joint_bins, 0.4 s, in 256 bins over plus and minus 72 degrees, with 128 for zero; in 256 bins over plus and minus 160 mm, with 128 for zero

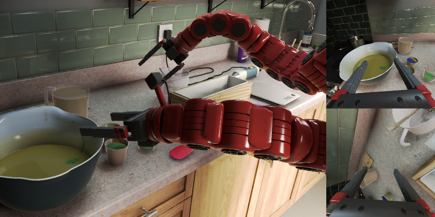R joints 22 11 30 24 61 -28 -87, 616 -522 161, 64 -20 -74, -70 24 -67, 80. L joints 9 5 -29 26 -4 -22 123, 715 -66 193, 79 -53 -31, -56 -83 -1, 80. Torso joints 804. Camera 624 547 510, -5 -91 -41, -100 2 7

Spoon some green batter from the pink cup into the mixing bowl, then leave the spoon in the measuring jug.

111 124 128 132 107 127 117 254 129 128 128 128 128 128 128 255 128
